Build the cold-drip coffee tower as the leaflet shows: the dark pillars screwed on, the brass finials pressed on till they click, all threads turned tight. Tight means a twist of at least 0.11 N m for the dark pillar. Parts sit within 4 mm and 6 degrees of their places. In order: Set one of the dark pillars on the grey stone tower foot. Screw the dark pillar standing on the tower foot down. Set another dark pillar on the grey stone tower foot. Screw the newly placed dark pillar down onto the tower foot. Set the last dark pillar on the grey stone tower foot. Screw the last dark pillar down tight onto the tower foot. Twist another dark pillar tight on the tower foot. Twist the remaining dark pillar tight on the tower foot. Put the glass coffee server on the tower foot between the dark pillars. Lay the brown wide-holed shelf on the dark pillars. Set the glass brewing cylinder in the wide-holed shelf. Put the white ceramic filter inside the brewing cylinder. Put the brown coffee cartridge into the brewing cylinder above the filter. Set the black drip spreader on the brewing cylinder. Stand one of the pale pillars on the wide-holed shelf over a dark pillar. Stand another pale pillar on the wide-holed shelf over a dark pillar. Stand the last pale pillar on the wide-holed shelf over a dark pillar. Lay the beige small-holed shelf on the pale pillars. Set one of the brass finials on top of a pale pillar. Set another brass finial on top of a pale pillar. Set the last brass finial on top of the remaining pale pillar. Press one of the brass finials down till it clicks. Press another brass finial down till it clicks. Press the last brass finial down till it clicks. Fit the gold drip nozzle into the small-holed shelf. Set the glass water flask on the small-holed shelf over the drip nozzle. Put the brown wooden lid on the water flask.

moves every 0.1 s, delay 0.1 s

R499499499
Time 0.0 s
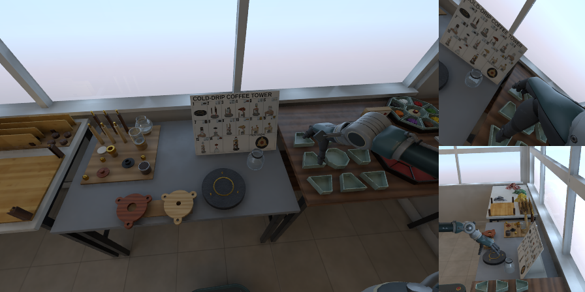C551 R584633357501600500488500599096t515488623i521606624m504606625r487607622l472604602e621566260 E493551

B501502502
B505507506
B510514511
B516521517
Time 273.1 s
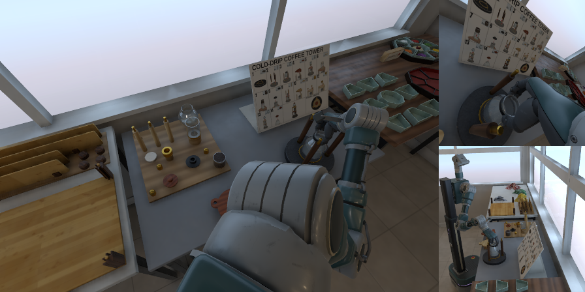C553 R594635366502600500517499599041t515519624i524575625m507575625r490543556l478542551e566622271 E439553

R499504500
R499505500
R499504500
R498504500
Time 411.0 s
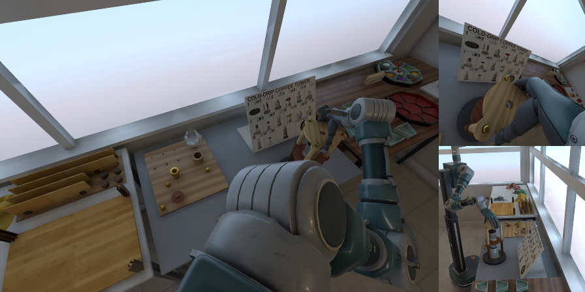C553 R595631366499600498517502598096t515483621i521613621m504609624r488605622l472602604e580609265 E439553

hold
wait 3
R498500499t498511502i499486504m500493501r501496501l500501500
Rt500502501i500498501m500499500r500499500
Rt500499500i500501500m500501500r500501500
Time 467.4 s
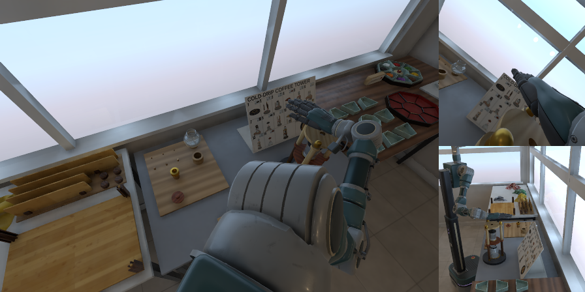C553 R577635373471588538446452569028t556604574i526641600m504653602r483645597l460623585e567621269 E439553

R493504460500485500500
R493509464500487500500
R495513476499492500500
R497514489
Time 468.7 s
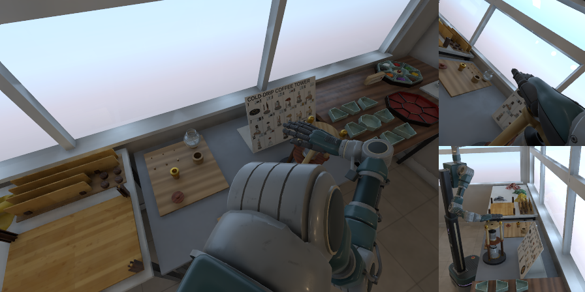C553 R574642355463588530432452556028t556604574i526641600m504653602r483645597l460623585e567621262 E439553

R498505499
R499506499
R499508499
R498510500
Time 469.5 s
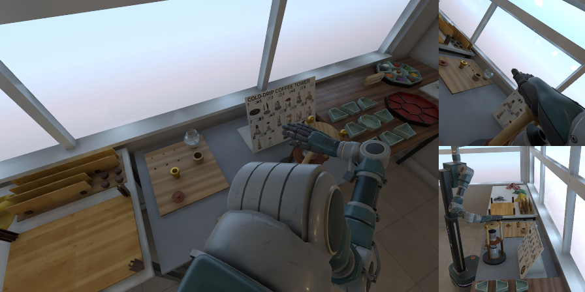C553 R575645357465589531431454556028t556604574i526641600m504653602r483645597l460623585e567621263 E439553

R499500501500500501500
R499500500499500502500
R498502501
hold
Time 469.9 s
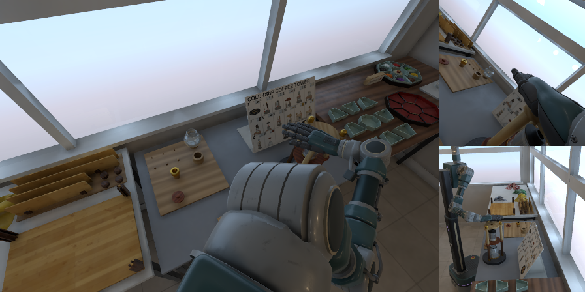C553 R575644356466589530431455557028t556604574i526641600m504653602r483645597l460623585e567621262 E439553

hold
hold
hold
R498495498500500503500
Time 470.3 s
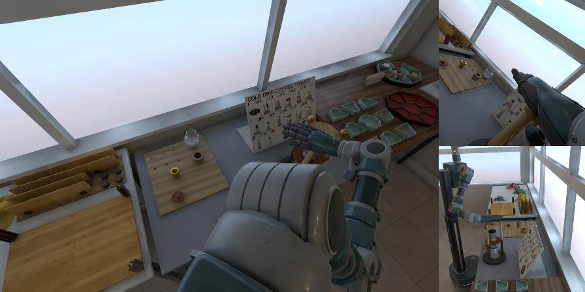C553 R574644356465589530431454556028t556604574i526641600m504653602r483645597l460623585e567621262 E439553

R497486498
R498473499
R499462499
R499457499
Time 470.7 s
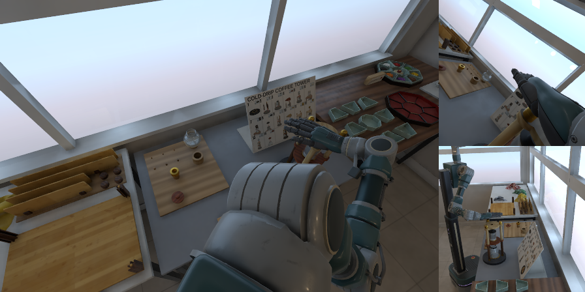C553 R574636355463588530433452557028t556604574i526641600m504653602r483645597l460623585e568620261 E439553

R498459499
R498468500
R498478500
R499489500
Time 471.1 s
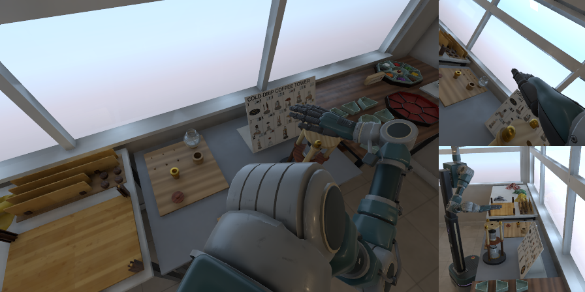C553 R574620355463588530433452556028t556604574i526641600m504653602r483645597l460623585e573616262 E439553

R499496500
hold
hold
R498500499t504498501i500501499
Rt518481511i500493507m500494506r500491508l500498502
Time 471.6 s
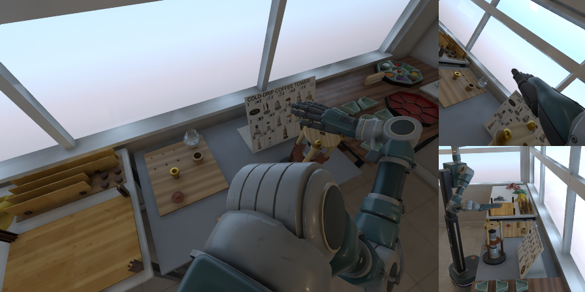C553 R574619355463588530433452556028t556604574i526641600m504653602r483645597l460623585e573615262 E439553

Rt522453529i499479517m501480516r502454523l501483513
Rt501425544i498474520m502463521r505410506l510441516
Rt459409541i498474516m502462517r507409467l518420486
Rt440426524i498482509m501473508r505441450l515437463
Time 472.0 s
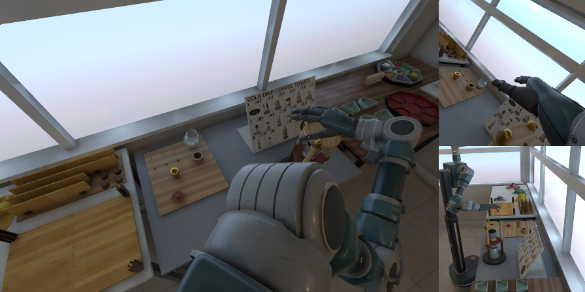C553 R574620355463588530433452556058t574550609i525620618m506626621r486576617l466585604e573615262 E439553

Rt455454505m500487502l512473459
Rt480479497i500496502r501497488l506498480
Rt491492498r500500494l501500494
Rl501500498
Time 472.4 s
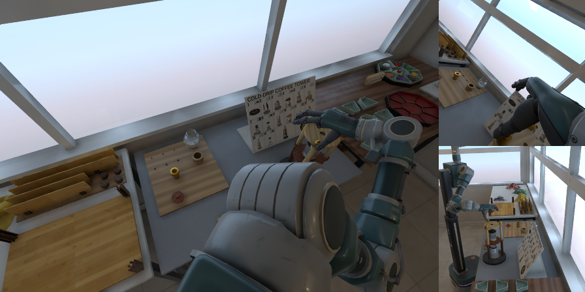C553 R574620355463588530433452556096t521489624i524606624m506606625r490540570l479539561e573615262 E439553

Rl500500499
R497499500t498507501i500497501m500497500r500500498
R492496500500500499500t499513501i500492501m500491500r500500499
R484494501t500516501i500489501m500487500
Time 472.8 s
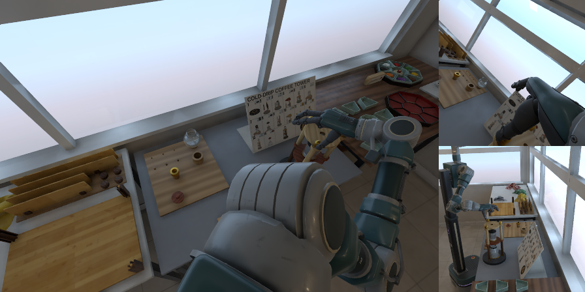C553 R573619356463588530433452557093t515494624i524602625m506603625r490540566l479539560e573615262 E439553

R470499501499500498500t500513500i500488500m500487500
R457507502497500497500t500512500i500489500m500488500
R449513503497500496500i500488500m500488500
R448517504497500496500t500507500i500499500m500499500
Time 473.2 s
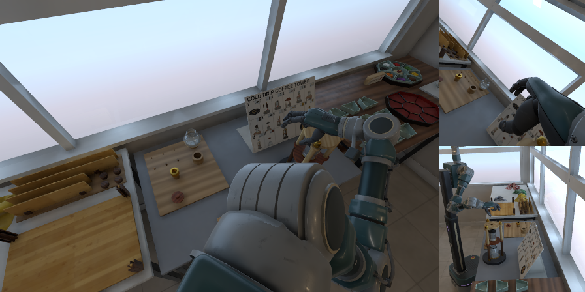C553 R560620356466590528431456558065t515509624i524589625m506589625r490540566l479539560e570618260 E439553

R448520503497500496500t500510500i500498500m500498500r500500498l500500499
R448522503497500496500t500501500i500497500m500497500r500500499l501500500e479514501
R448523503497500496500t500502500i500496500m500496500l501500500e478514503
R449523503497500495500t500508499i499493500m500493499r500501498l500500498e480512504
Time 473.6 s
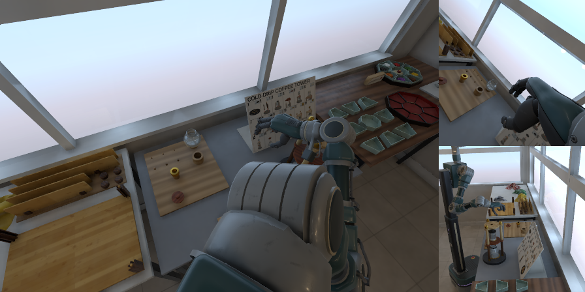C553 R539629358472593524429463560053t515516624i524584626m506584625r490540565l479539559e563623259 E439553

R449524503496500495500t500497500i500498500m500498500r500500501l500500501e481511505
R449524503496499495500l500500501e480511507
R450524503497499495500e478511509
R450525503497500495500e476512509
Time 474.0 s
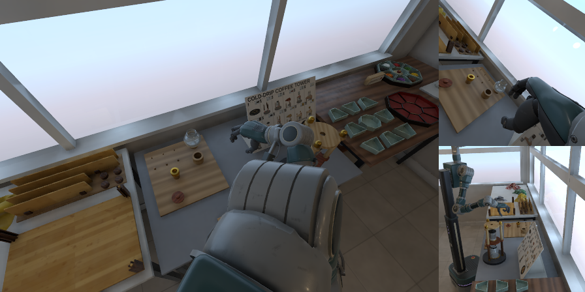C553 R518640359478596518426472561052t515514624i524581626m506581625r490540566l479539560e554628261 E439553

R450525502496500495500e478510511
R450525502496500495500e491504514
R451525503496500495500e505499520
R452526503497500495500e511496526
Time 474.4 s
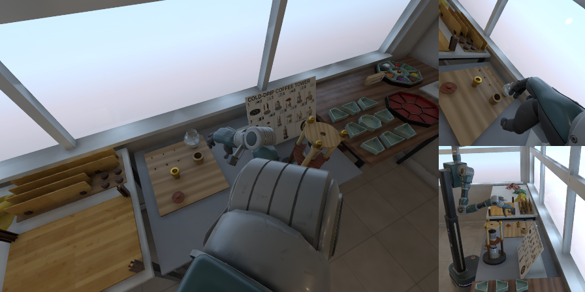C553 R498651361486598513424481563054t515512624i524581626m506581625r490540566l479539560e547632265 E439553

R452526503497500495500e506497530
R452527502497500495500e488503527
R452527502497500496500
R451527502497500496500
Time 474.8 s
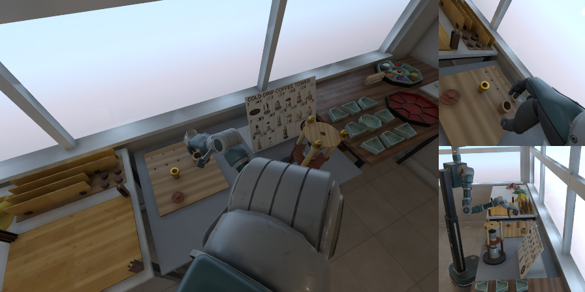C553 R478662362493599508423490563054t515512624i524581626m506581625r490540566l479539560e547632276 E439553

R451527501497500496500e471504523
R453528502497500496500e473502524
R459529502497500496500
R464529501498500497500
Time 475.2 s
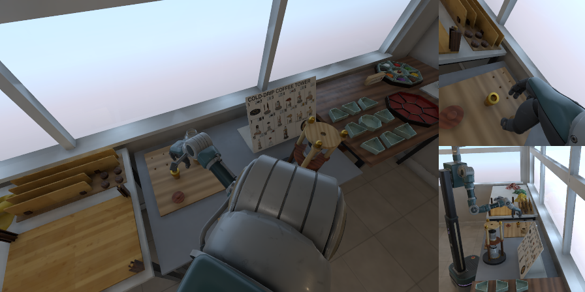C553 R457676364500600502423498564054t515512624i524581626m506581625r490540566l479539560e530635286 E439553

R476525500
R488519499
R497510498
hold
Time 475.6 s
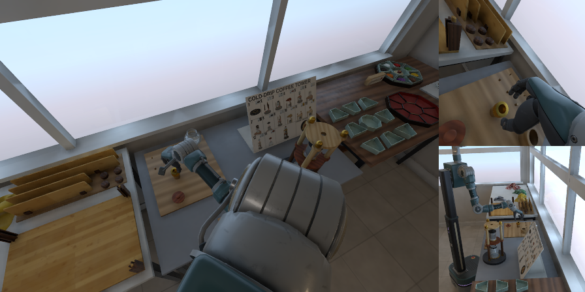C553 R450685364501600501423500564054t515512624i524581626m506581625r490540566l479539560e524635288 E439553

R501499499500500500500
hold
hold
hold
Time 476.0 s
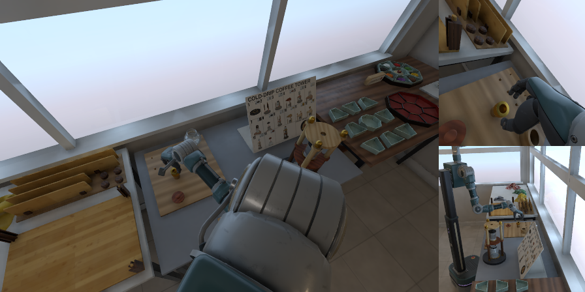C553 R450685364501600501423500564054t515512624i524581626m506581625r490540566l479539560e524635288 E439553

hold
R501499499
R502499498
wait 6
R500504499t500505500i500495500m500495500
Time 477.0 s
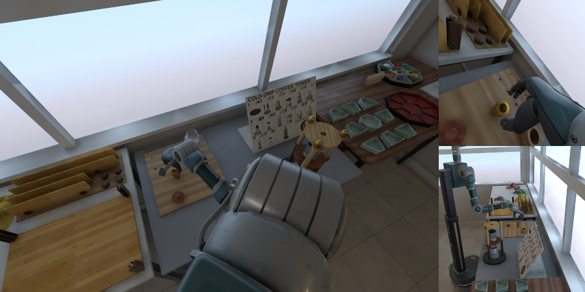C553 R450685364501600501423500564054t515512624i524581626m506581625r490540566l479539560e524635287 E439553

R500509499
R500515499t500505500i500495500m500495500
R500518499t500504500i500495500m500495500e501498504
R500516498t500504500i500495500m500495500e502498505
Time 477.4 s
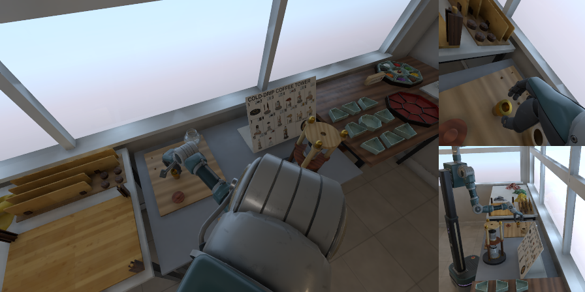C553 R450690364501600501423500564044t515517624i524576626m506576625r490540566l479539560e523635287 E439553

R500512499t500504500i500494500m500495500
Rt500504500i500494500m500495500
R500501499t500504500i500494500m500495500
Rt500499500i500499500m500495500
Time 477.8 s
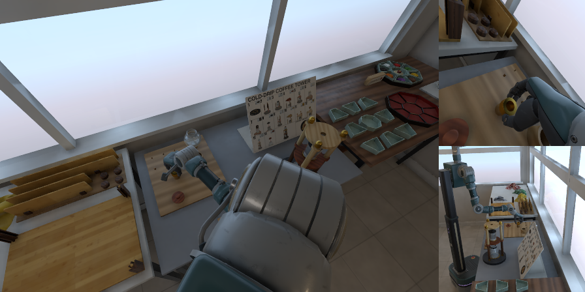C553 R450694364501600501423500564035t515520624i524570626m506570625r490540566l479539560e524635288 E439553

R501500498t500504499i500497499m500499499
Rt501511498i499495498m500497498r500500498l500500498
Rt501518496i499491498m500494497r500500497l501500497
Rt501518496m500493498
Ri499490498m500492498r500500497l501501497
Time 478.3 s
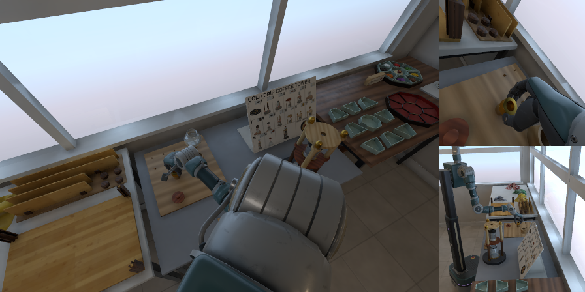C553 R450694364501600501423500564032t515522624i524570625m506569625r490540564l479539557e524635288 E439553

Rr500500497
Rt502516497l500500498
R500498499r500500497l500500498
R500491499
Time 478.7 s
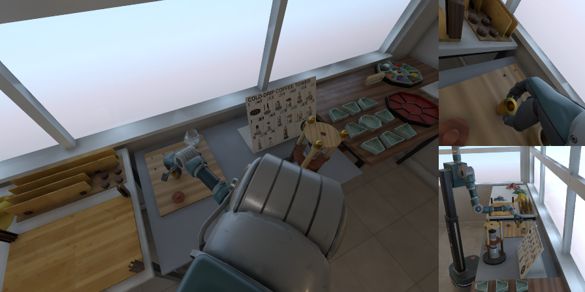C553 R450694364501600501423500564032t515522624i524569626m506569625r490540561l479540555e524635288 E439553

R501481499r500501497l500501498
R504467499500501500500
R510459499500503500500t503517496r500501498l500501498
R523458499500505500500
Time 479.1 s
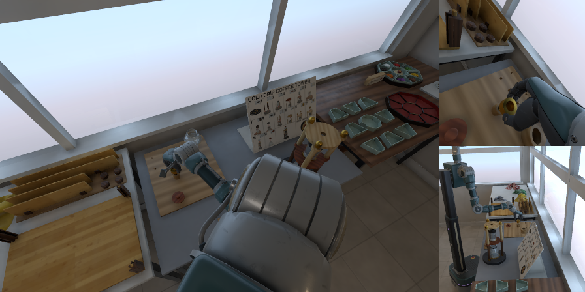C553 R452682364501600501424500565032t515522624i524569626m506569625r490541558l478541553e527635288 E439553

R537463500500507500500
R545467501500508500500r500501499l500501499
R547470500500509500500
R547471500500509499500
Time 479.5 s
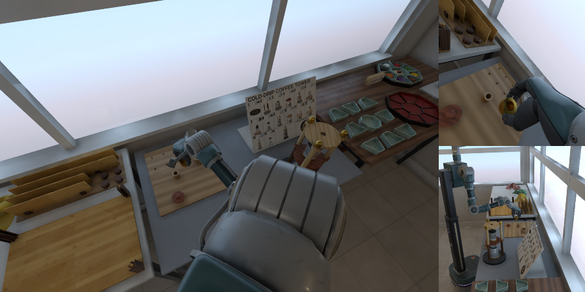C553 R466670364501600502431500572032t516522624i524569626m506568625r490541557l478541551e535634285 E439553

R547472500500510499500t501517496r499501499e522496489
R547472500500510500500e521495488
R548473499500510500500e521494489
R548472500500511500500
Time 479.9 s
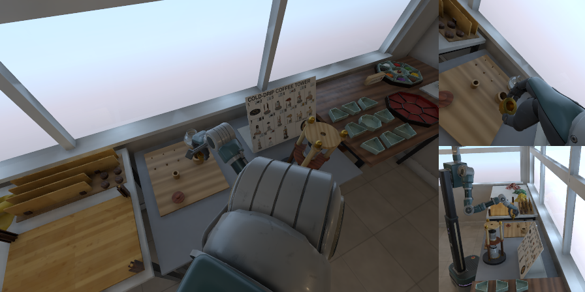C553 R489656364501600502443499583032t516522624i524569626m506569625r490542556l478542551e547631278 E439553

R548473500500511500500
R547473500500511499500
R548473500499511499500
R548473501500512500500
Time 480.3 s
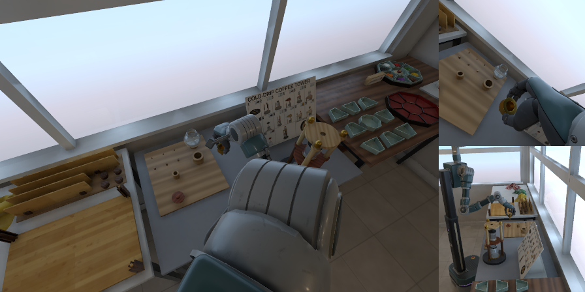C553 R509645364501600501458500591032t515522624i524569626m506569625r490542556l478542551e555628275 E439553

R548473501500512500500
R547474500500511499500
R547474500500511499500
R548474500500511500500
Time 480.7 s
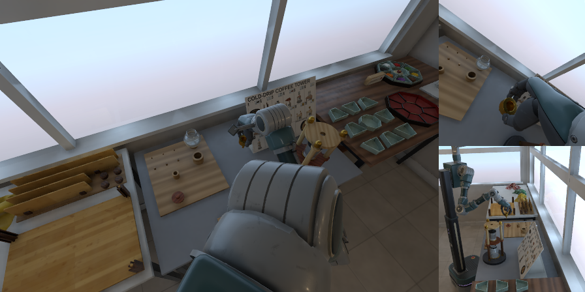C553 R527635365502600501472499596032t515522624i524569626m506569625r490542556l478542551e560625273 E439553

R548474500500511500500
R548475500500511499500
R548476500500511499500
R548476501500511499500e512491506
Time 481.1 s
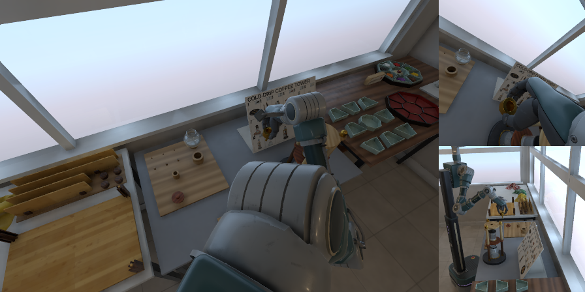C553 R547625365501600501488499599032t515522624i524569626m506569625r490542556l478542551e566621273 E439553

R549477500499511500500
R549478500500510500500
R550478500500510499500
R550481500500509499500
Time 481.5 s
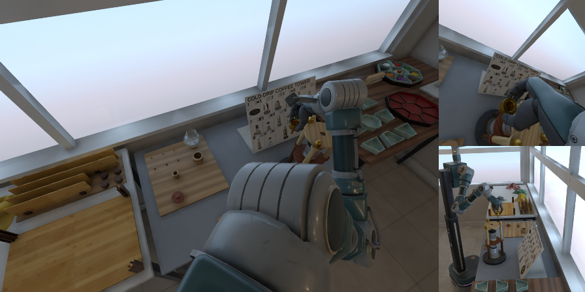C553 R568615365501600501503499600032t515522624i524569626m506569625r490542556l478542551e572617274 E439553

R550484501500509499500
R548493500500508500500
R543501500500507499500
R527511500
